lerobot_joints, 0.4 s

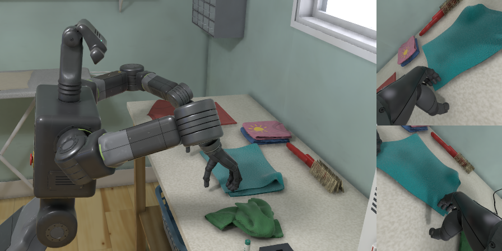R joints 128 29 -125 115 -103 59 -92, 471 -99 888, -17 0 -99, 99 0 -17, 60, tips 15 9 124, 21 84 126, 4 84 125, -13 85 121, -27 87 109. L joints 95 44 -86 116 64 -84 72, 481 143 887, -16 0 -99, -99 1 16, 60, tips 15 -9 124, 21 -84 125, 4 -84 125, -12 -85 122, -28 -87 110. Torso joints 213. Base. Camera -1 -1268 1638, 27 87 -40, 96 -28 3
{"right_j1.pos": 127.8, "right_j2.pos": 29.4, "right_j3.pos": -124.9, "right_j4.pos": 115.3, "right_j5.pos": -102.5, "right_j6.pos": 59.0, "right_j7.pos": -91.6, "right_grip.pos": 62, "right_thumb_x.pos": 15.0, "right_thumb_y.pos": 9.1, "right_thumb_z.pos": 124.3, "right_index_x.pos": 20.8, "right_index_y.pos": 84.0, "right_index_z.pos": 125.6, "right_middle_x.pos": 4.2, "right_middle_y.pos": 84.0, "right_middle_z.pos": 125.4, "right_ring_x.pos": -12.9, "right_ring_y.pos": 85.2, "right_ring_z.pos": 121.2, "right_little_x.pos": -27.4, "right_little_y.pos": 87.1, "right_little_z.pos": 109.4, "left_j1.pos": 95.3, "left_j2.pos": 44.2, "left_j3.pos": -86.2, "left_j4.pos": 115.5, "left_j5.pos": 63.9, "left_j6.pos": -84.0, "left_j7.pos": 71.6, "left_grip.pos": 63, "left_thumb_x.pos": 14.7, "left_thumb_y.pos": -8.8, "left_thumb_z.pos": 124.1, "left_index_x.pos": 21.1, "left_index_y.pos": -84.0, "left_index_z.pos": 125.2, "left_middle_x.pos": 4.0, "left_middle_y.pos": -84.2, "left_middle_z.pos": 125.4, "left_ring_x.pos": -12.2, "left_ring_y.pos": -85.0, "left_ring_z.pos": 121.5, "left_little_x.pos": -27.8, "left_little_y.pos": -87.1, "left_little_z.pos": 109.5, "t1.pos": 213.3, "forward.pos": 0.0, "left.pos": 0.0, "turn_left.pos": 0.0}

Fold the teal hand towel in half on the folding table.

{"right_j1.pos": 127.5, "right_j2.pos": 30.2, "right_j3.pos": -125.2, "right_j4.pos": 114.4, "right_j5.pos": -102.2, "right_j6.pos": 58.7, "right_j7.pos": -93.2, "right_grip.pos": 63, "right_thumb_x.pos": 15.0, "right_thumb_y.pos": 8.8, "right_thumb_z.pos": 124.0, "right_index_x.pos": 20.4, "right_index_y.pos": 84.8, "right_index_z.pos": 125.6, "right_middle_x.pos": 4.2, "right_middle_y.pos": 84.6, "right_middle_z.pos": 125.6, "right_ring_x.pos": -13.0, "right_ring_y.pos": 85.2, "right_ring_z.pos": 121.2, "right_little_x.pos": -28.0, "right_little_y.pos": 86.8, "right_little_z.pos": 109.2, "left_j1.pos": 95.2, "left_j2.pos": 42.7, "left_j3.pos": -86.2, "left_j4.pos": 113.9, "left_j5.pos": 63.9, "left_j6.pos": -84.1, "left_j7.pos": 71.5, "left_grip.pos": 63, "left_thumb_x.pos": 14.7, "left_thumb_y.pos": -8.9, "left_thumb_z.pos": 123.9, "left_index_x.pos": 21.2, "left_index_y.pos": -84.9, "left_index_z.pos": 125.2, "left_middle_x.pos": 4.5, "left_middle_y.pos": -84.2, "left_middle_z.pos": 125.5, "left_ring_x.pos": -12.1, "left_ring_y.pos": -85.2, "left_ring_z.pos": 121.5, "left_little_x.pos": -27.7, "left_little_y.pos": -87.3, "left_little_z.pos": 109.5, "t1.pos": 213.1, "forward.pos": 0.0, "left.pos": 0.0, "turn_left.pos": 0.0}
